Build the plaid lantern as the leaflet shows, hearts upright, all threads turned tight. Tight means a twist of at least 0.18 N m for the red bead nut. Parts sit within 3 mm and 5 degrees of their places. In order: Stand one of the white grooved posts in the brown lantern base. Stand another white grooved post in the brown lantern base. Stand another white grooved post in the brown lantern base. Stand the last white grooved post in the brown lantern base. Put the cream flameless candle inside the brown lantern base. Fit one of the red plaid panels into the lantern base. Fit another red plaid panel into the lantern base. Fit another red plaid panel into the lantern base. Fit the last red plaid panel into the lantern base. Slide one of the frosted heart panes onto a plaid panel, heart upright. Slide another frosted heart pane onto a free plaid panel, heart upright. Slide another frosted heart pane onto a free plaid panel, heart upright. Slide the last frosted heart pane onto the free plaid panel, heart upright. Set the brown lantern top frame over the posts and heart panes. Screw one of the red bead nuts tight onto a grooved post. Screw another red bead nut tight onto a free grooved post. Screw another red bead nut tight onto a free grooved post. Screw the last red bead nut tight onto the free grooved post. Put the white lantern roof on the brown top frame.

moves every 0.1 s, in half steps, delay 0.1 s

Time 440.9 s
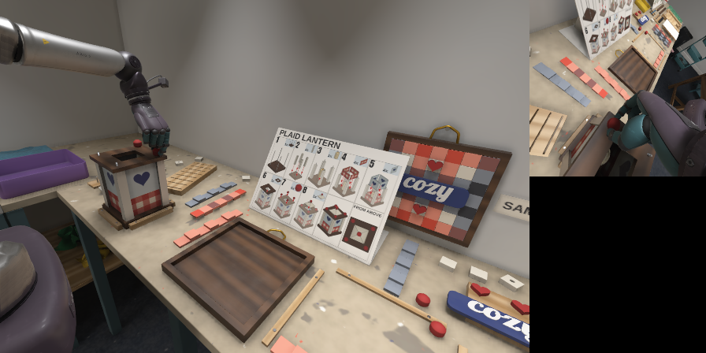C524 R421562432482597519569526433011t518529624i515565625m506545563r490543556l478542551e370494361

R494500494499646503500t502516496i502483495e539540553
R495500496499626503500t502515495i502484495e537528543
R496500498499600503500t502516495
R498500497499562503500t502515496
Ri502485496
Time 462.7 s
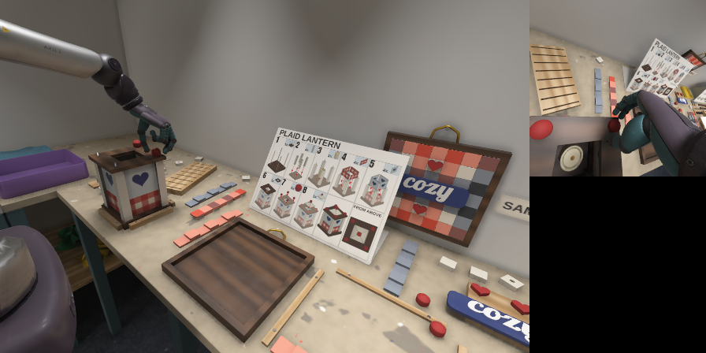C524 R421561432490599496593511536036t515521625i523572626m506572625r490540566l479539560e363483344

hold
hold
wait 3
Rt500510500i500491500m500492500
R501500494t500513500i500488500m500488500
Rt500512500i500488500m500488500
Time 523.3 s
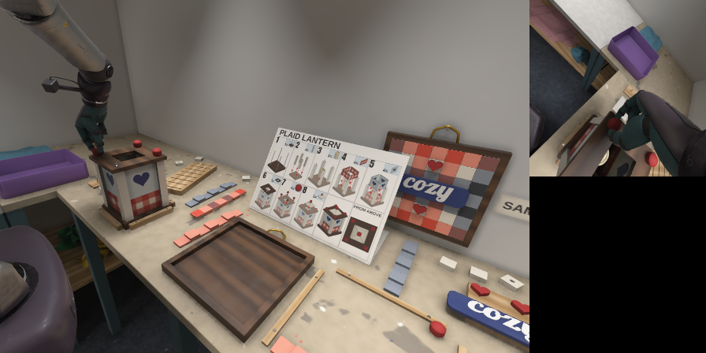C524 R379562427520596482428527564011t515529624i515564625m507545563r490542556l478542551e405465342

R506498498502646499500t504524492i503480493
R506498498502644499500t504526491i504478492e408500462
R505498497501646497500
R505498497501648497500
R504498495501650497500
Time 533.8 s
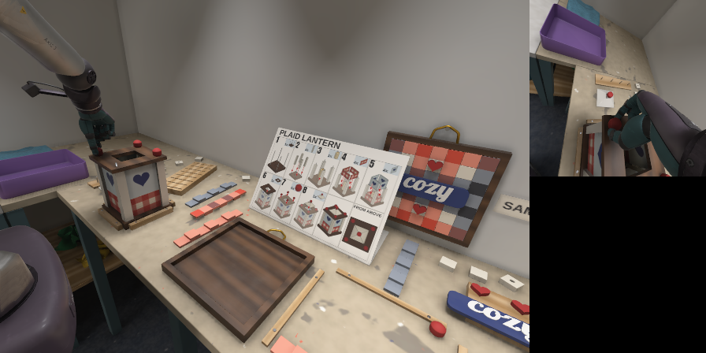C524 R379562427503600491465510593009t517530624i515564625m507545563r490543556l478542551e401461333

Rt502516495i502486496
R499496498500500500500t502515496i502487496
Rt503524491i504477491m500500501r500500501
R501498497t505537482i507465482l500500501
Rt506542478i508460478
Rt505543477i507460477r500500499l501500500
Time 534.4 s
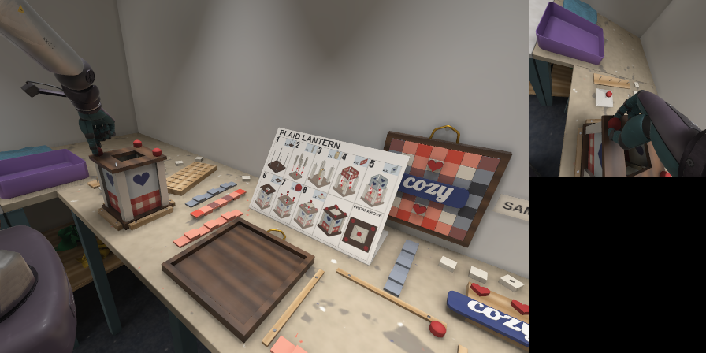C524 R379562427503600491466510594009t517530624i516564625m507545563r490543557l478542551e400461332

R501498497499514498500m500500499l500500499
R501498497499540498500
R501498497499568498500
R501498497500584500500
R502498499500578500500
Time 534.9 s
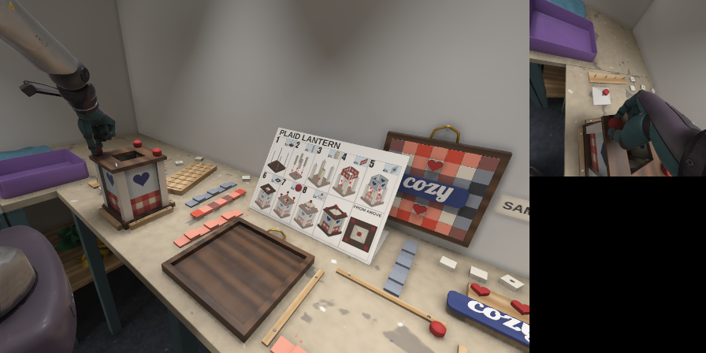C524 R379562427502599490482511598008t516531624i516564625m507545563r490543556l478542551e396461331

R503496498500554500500
hold
hold
hold
hold
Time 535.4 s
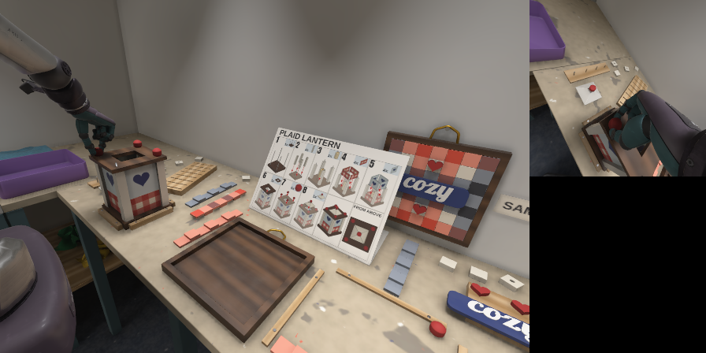C524 R378562427498599490517510598008t514531624i516564625m507545563r490543556l478542551e385463328

hold
hold
Rt510542477i508460477
hold
hold
R502498499500500500500
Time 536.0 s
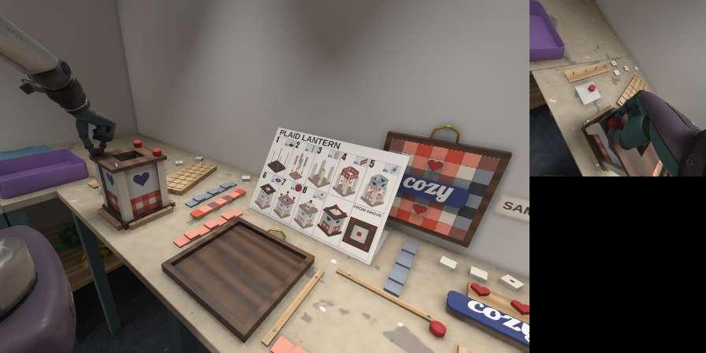C524 R379562427498599490517510598008t516531624i515564625m507545563r490543556l478542551e385463328

hold
hold
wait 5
Re512498504
Re526496507
Re535494510
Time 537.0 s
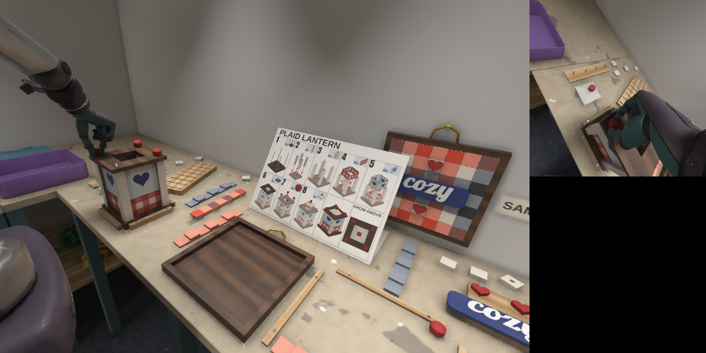C524 R379562427498599490517510598008t517531624i515564625m507545562r490543556l478542551e385463328

Re538494511
R501498497500502500500t506542478e535494510
R501496497500520500500e512498507
R502496496500544500500
R503498498500564500500
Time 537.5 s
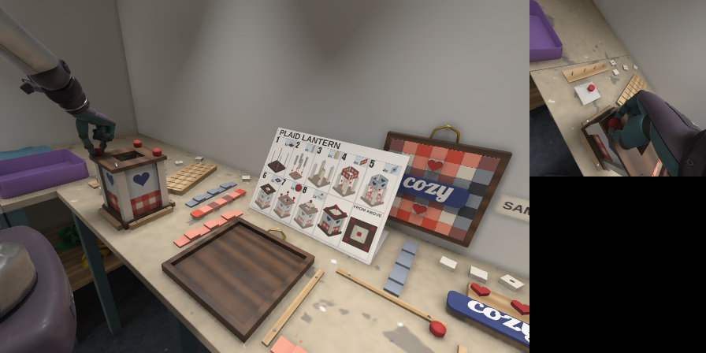C524 R379562427497599490522510597008t516531624i515564625m507545562r490543556l478542551e392462329

R502498496500572500500
R502496496500558500500
R502496496500536500500
hold
hold
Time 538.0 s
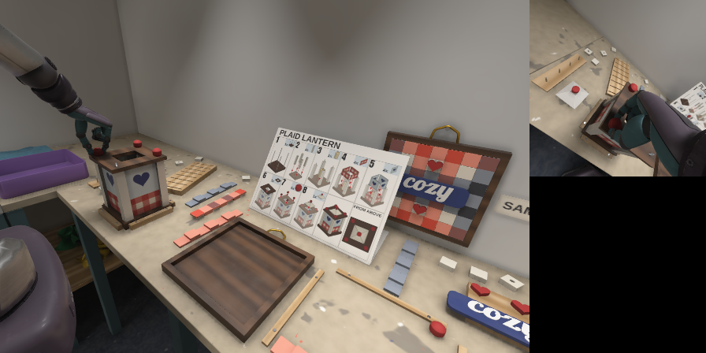C524 R379562427494599492556510582008t515531624i515564625m507545562r490543556l478542551e384465330

hold
hold
R503498498500520500500
R503498498500538500500
R502498496500554500500
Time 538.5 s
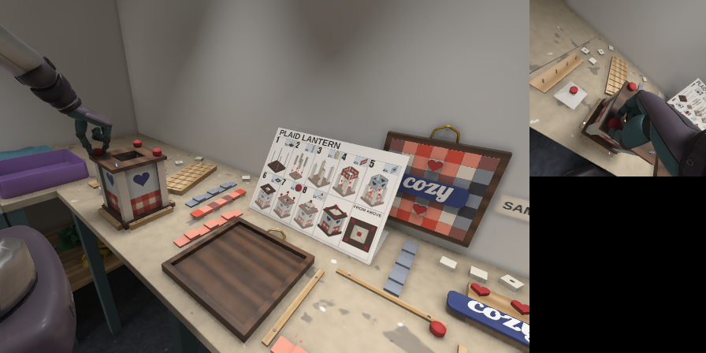C524 R379562427493599493563510577008t515531624i515564625m507545562r490543556l478542551e382465330

R502498496499558498500
R502498496499544498500
hold
hold
Rt511542477
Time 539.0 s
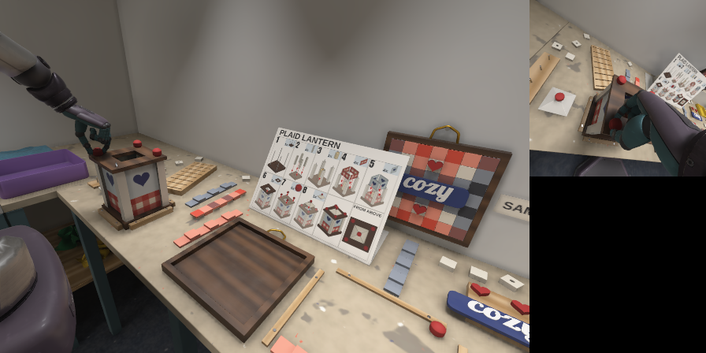C524 R379562427492600495581510558008t512531624i516564625m507545562r490543556l478542551e376469332

hold
hold
Rt512542477i508460478
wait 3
Rt513542477
hold
hold
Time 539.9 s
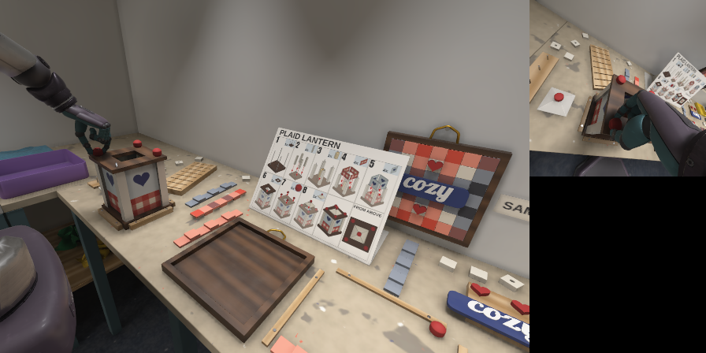C524 R379562427492600495582510557008t512531624i516564625m507545562r490543556l478542551e376469332

hold
hold
hold
R504496495499530503500
R504496495499554503500
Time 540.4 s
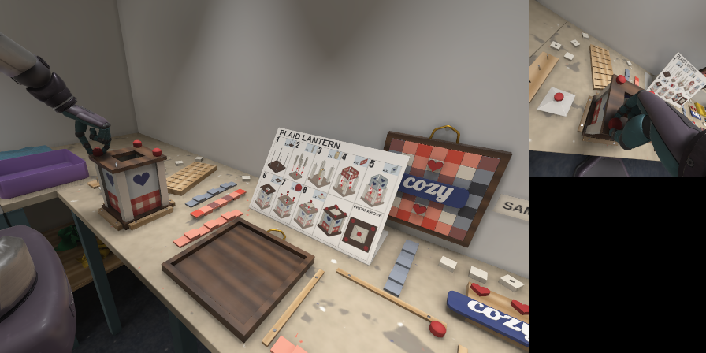C524 R379562427492600495582510557008t514531624i516564625m507545562r490543556l478542551e376469332

R502498496498554501500t513542476
hold
hold
R502496496500506500500
hold
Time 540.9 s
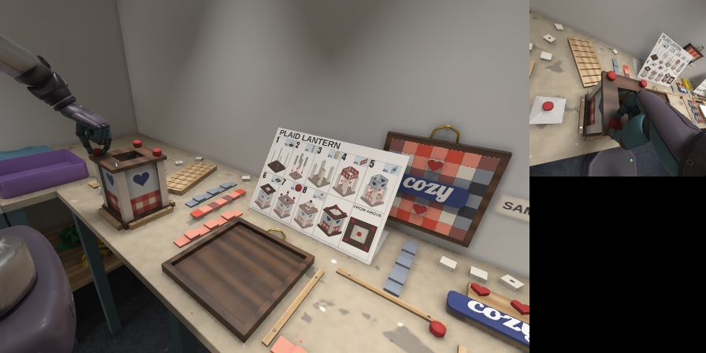C524 R379562427490599497593510534008t514531624i516564625m507545562r490543556l478542551e372472335

hold
hold
hold
hold
hold
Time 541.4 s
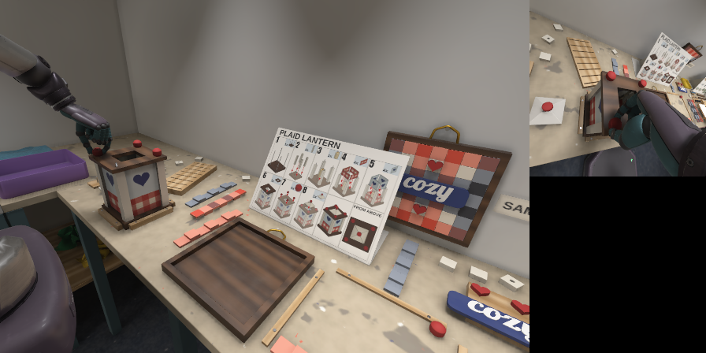C524 R379562427491600497594510534008t515531624i516564625m507545562r490543556l478542551e372472335

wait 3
R502498496500530500500
R502498496500554500500
R502498496500554500500t513542476i508461478
hold
hold
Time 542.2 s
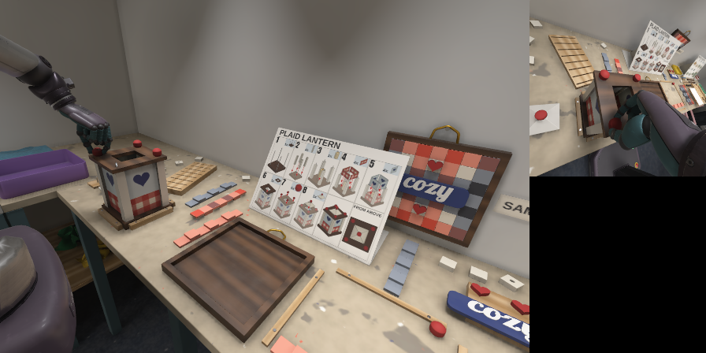C524 R379562427490600499598510515008t515531624i516564625m507545562r490543556l478542551e369475338

hold
hold
hold
hold
hold
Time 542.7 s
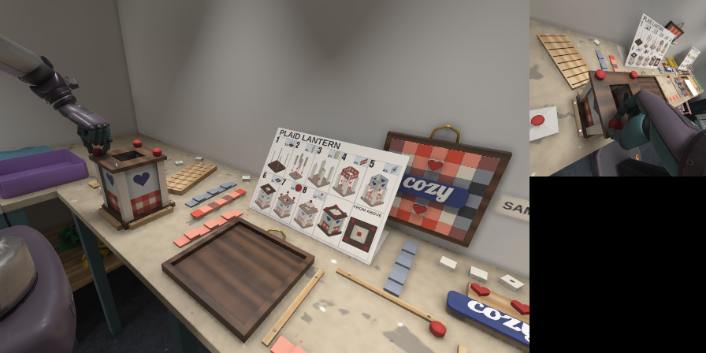C524 R379562427490600500599510509008t516531624i516564625m507545562r490543556l478542551e369476339

hold
hold
hold
hold
R502498496499520503500
R502498496499534503500
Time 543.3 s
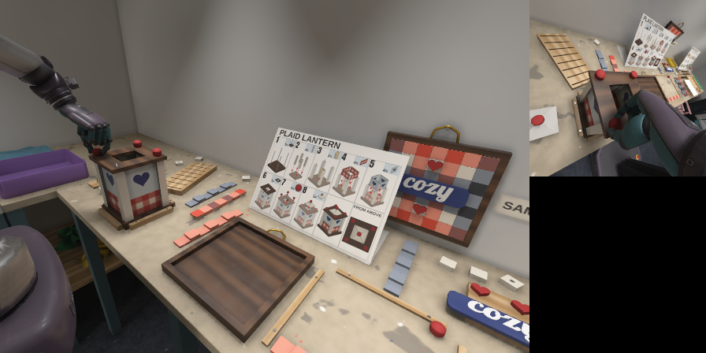C524 R379562427490600500599510509008t516531624i516564625m507545562r490543556l478542551e369476339

R501498497498534501500
hold
hold
Rt492517491i504481489
Rt490508497i502489495
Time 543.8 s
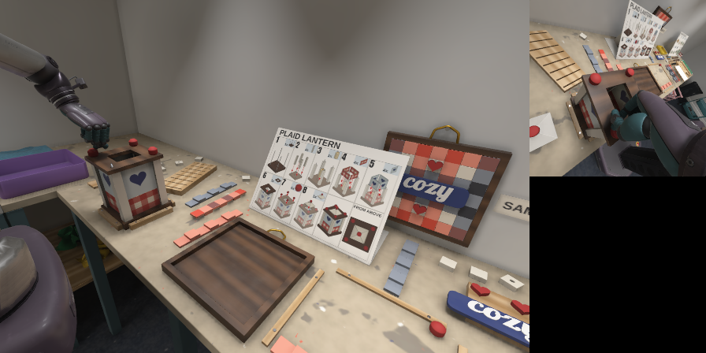C524 R379562427490599501599510493000t531561609i520537612m507545562r490543556l478542551e368479342

R498502494
Rt490508497i502491495
Rt489506499i501492496
Rt489505499
Rt488502500i501496498m500501499r499501499l500501499
R501498497500500500500t488495504i499502501m500501497r499501498l500501498
Rt487488508i497509504
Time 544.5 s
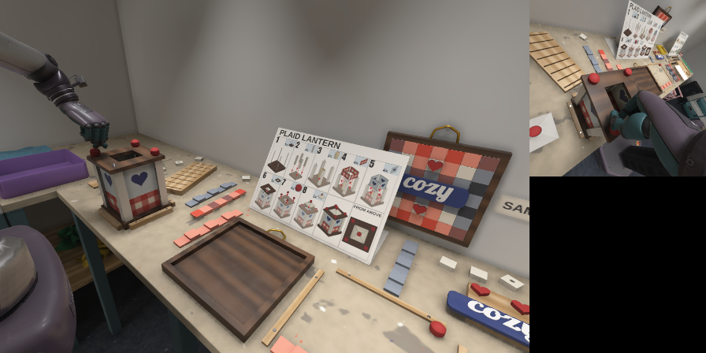C524 R379561427490599501599510492000t531560613i520538615m507545562r490543555l478542550e368479342

Rt487481511i496516506m500501498r500501498l500501498
Rt487477512i495519506m500500501r500501500l501500500
Rt488479510i495518506m500499504r500499502l501499503
Ri494517506m500498505r500498504l501498504
Rt492480506i494518506m500499504
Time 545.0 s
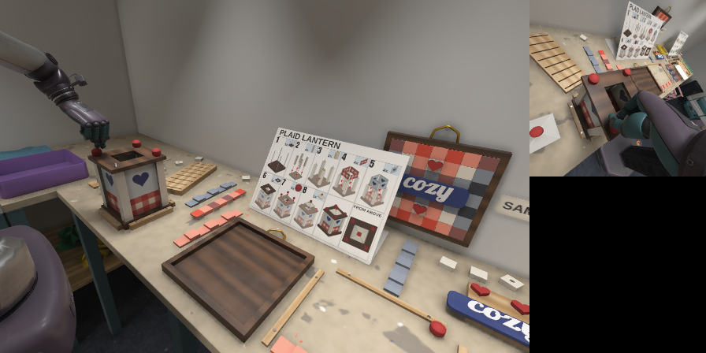C524 R379560428490599502599510492000t530554619i519543617m507545562r490543555l478542550e368479342

Rt492474507i492523507m499499505r500499504l501499503
Rt492469507i492530507m500497506r500499507l500499504
Rt493470505i491531507m500499507r500499506l501498506
Rt494485501i492534507m500500505r500500504
Rt496494499i492536506m499501504r500500502l501499503
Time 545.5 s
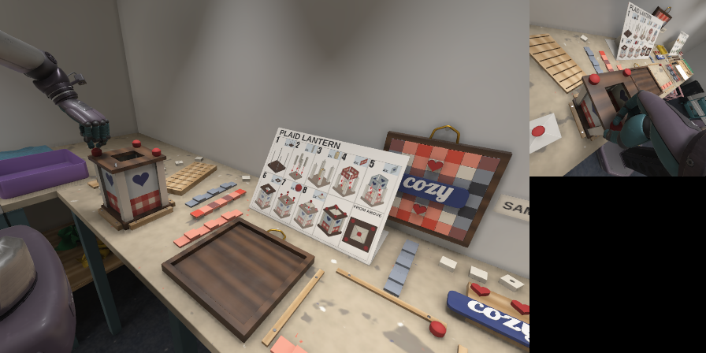C524 R378560428489599502599511492010t522522626i518550618m507543571r490541564l478539557e368478342

Rt496499499i492540506r500500502
Rt497500499i492543505l500500501
Ri495525501r500499501
Rt498501500i499492500
Ri500483500
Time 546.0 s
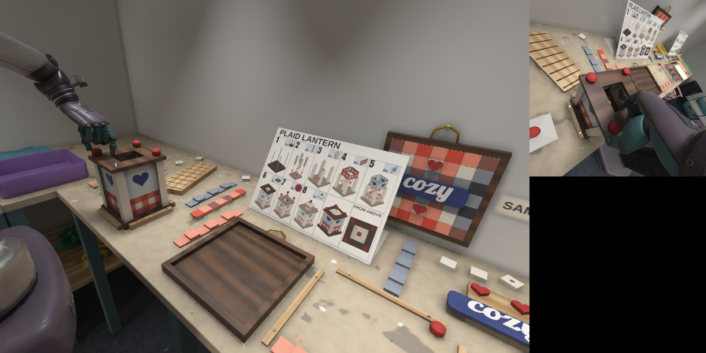C524 R379561427490599501599510492034t517519625i512592624m506543574r490540566l479539559e368479342

Rt499501500i501485500
Ri500492500
hold
hold
Rt499500500
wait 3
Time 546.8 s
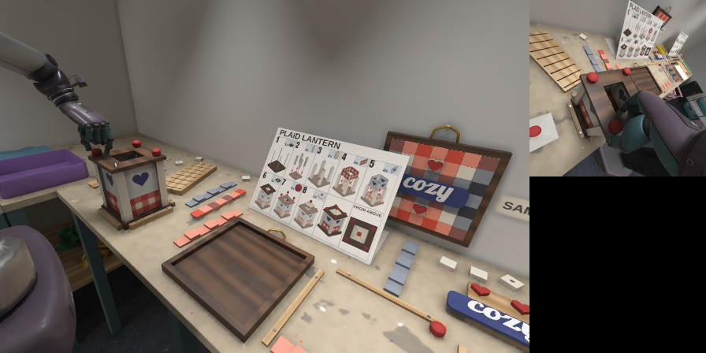C524 R379561427490599501599510492024t515520625i514576625m506543574r490540566l479539559e368479342

hold
R501488497
R501474497
R501458497
R501450497
R502456499
R502470499
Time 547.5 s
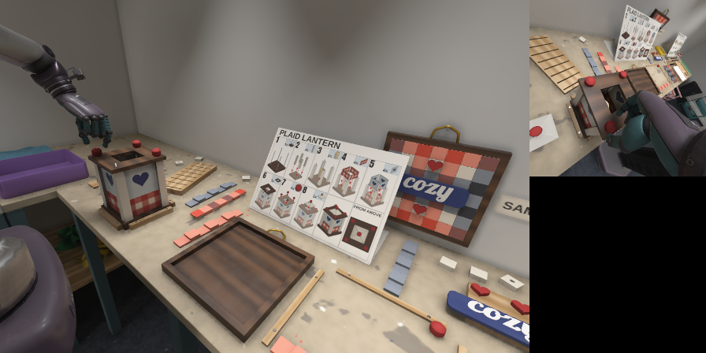C524 R379555427490599501599510492024t515520625i514576625m506543574r490540566l479539559e369477341

hold
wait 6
R502500499
hold
hold
R501476497
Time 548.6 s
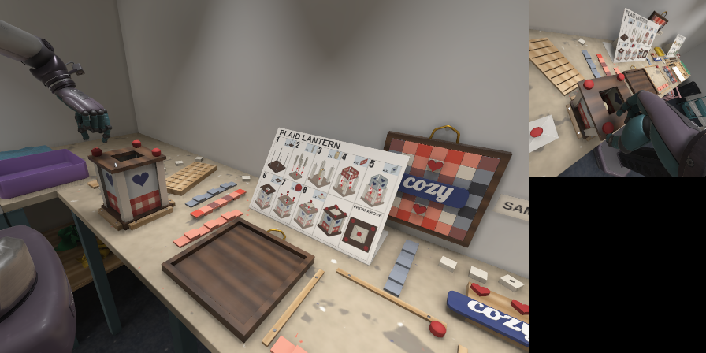C524 R379552427490599501599510492024t515520625i514576625m506543574r490540566l479539559e370477341

R501452497
R502438496
R502444496
R502462499
hold
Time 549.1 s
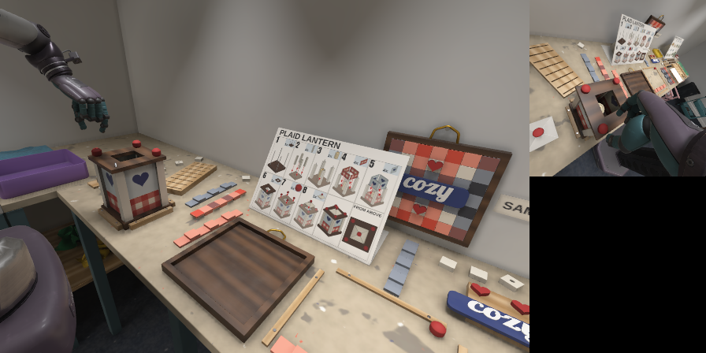C524 R379544427490599501599510493024t515520625i514576625m506543574r490540566l479539559e371475340

hold
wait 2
B499500500
B492496500
B479489500
R499496491 B465481500
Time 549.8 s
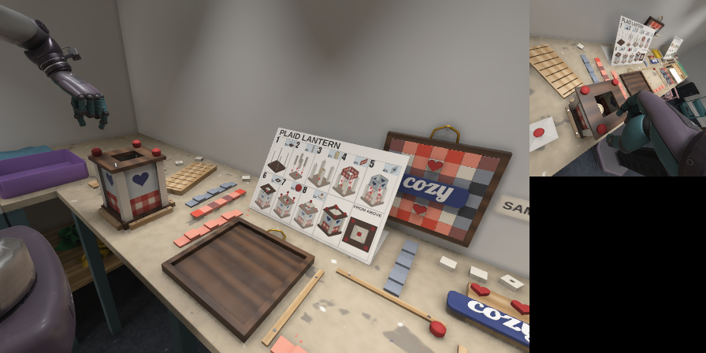C524 R379543427490599501599510492024t515520625i514576625m506543574r490540566l479539559e371475339

B455476500
B452474500
B455475500
B464480500
B477487500
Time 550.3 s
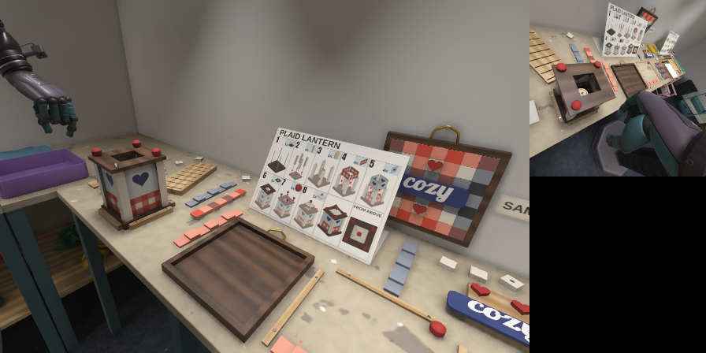C524 R372542402490599501599510493024t515520625i514576625m506543574r490540566l479539559e365474315

hold
hold
hold
hold
hold
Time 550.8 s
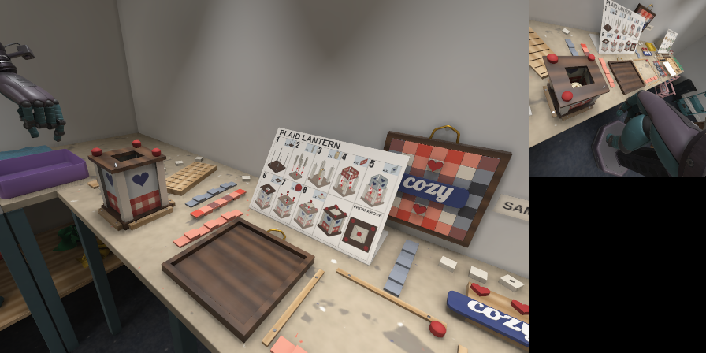C524 R371543397490599501599510492024t515520625i514576625m506543574r490540566l479539559e363475309

hold
hold
hold
R539508486
R578516473500502500500
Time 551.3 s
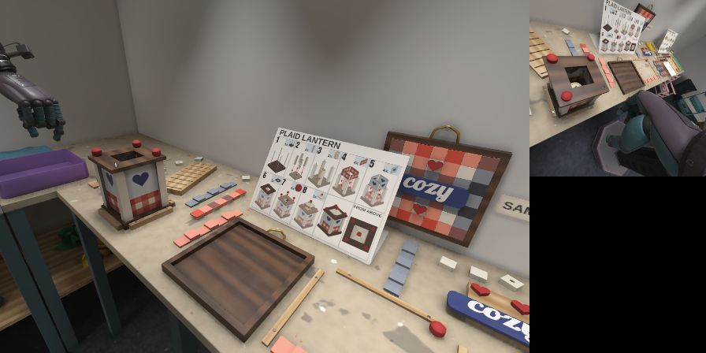C524 R371542397490599501599510492024t515520625i514576625m506543574r490540566l479539559e363474309

R621526459499504498500
R645532451501506497500
R655536449501506497500
R659536447501506497500
R659536447
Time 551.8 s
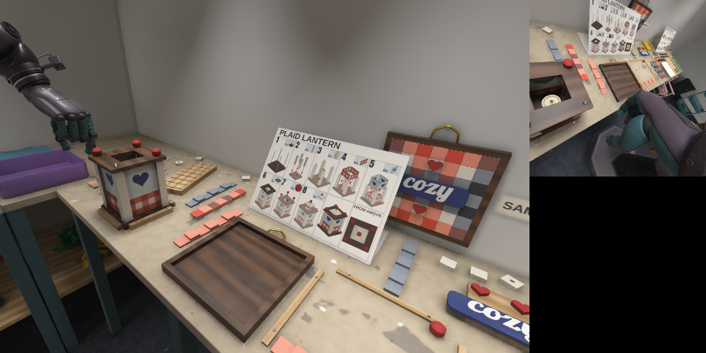C524 R396548389491600501599509490024t515520625i514576625m506543574r490540566l479539559e370468304

R659536447499506498500
R660536445501506497500
R660536445501506497500
R660536445499506496500
R659536447
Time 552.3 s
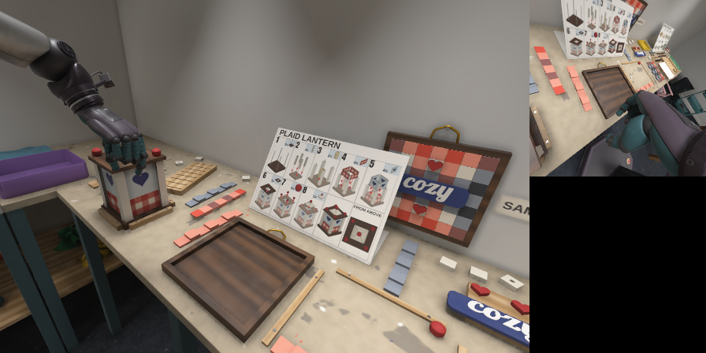C524 R431557378492600501599508485024t515520625i514576625m506543574r490540566l479539559e381464303

R659536447499506496500
R659536447
R660536445501506497500
R660536445501506497500
R660536445501506497500
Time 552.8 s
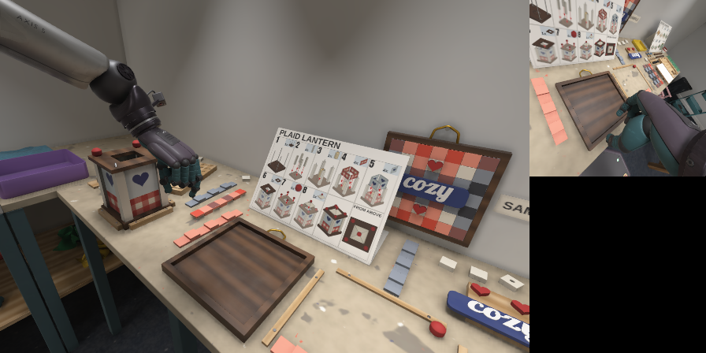C524 R460564369493600501598507482024t515520625i514576625m506543574r490540566l479539559e388465309

R659536447501506497500
R659536447499506496500
R660536445
R660536445499506496500
R660536445
